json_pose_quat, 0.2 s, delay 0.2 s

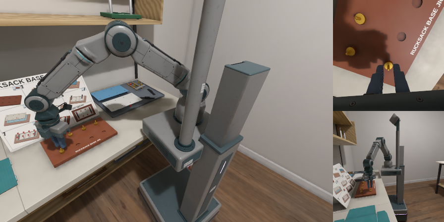R 245 575 67, 0 0 -100, -77 -64 0, 18. Base. Camera -375 513 593, 64 -53 -56, -59 -80 8
{"arm": {"position": [0.245, 0.575, 0.067], "rotation": [0.001, 0.904, -0.427, 0.000], "gripper": 0.018}, "base": [0.000, 0.000, 0.000]}

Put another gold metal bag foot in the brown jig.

{"arm": {"position": [0.317, 0.488, 0.077], "rotation": [0.001, 0.887, -0.462, 0.001]}}
